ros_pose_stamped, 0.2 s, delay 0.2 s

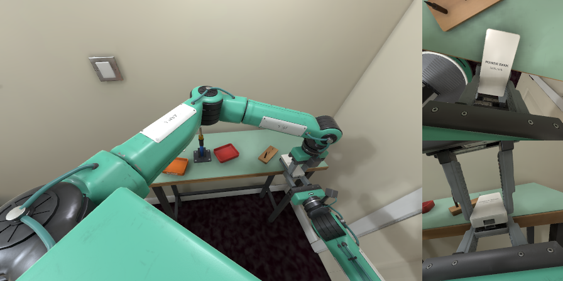R 610 -78 -4, 78 63 -5, 63 -78 0, 48. L 603 -83 35, -1 0 -100, 63 -77 -1, 47. Head 30 44. Camera 127 40 544, 62 36 -70, 50 -87 0
right_pose: {position: {x: 0.6096, y: -0.0777, z: -0.0042}, orientation: {x: -0.682, y: -0.240, z: -0.651, w: 0.231}}
right_gripper: {position: 0.0475}
left_pose: {position: {x: 0.6035, y: -0.0830, z: 0.0351}, orientation: {x: -0.942, y: -0.337, z: 0.002, w: 0.003}}
left_gripper: {position: 0.0471}
head: {pan: 0.522, tilt: 0.768}

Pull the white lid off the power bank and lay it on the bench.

right_pose: {position: {x: 0.6094, y: -0.0779, z: -0.0044}, orientation: {x: -0.680, y: -0.241, z: -0.653, w: 0.232}}
right_gripper: {position: 0.0378}
left_pose: {position: {x: 0.6417, y: -0.0886, z: 0.0665}, orientation: {x: -0.945, y: -0.328, z: 0.003, w: 0.004}}
left_gripper: {position: 0.0384}
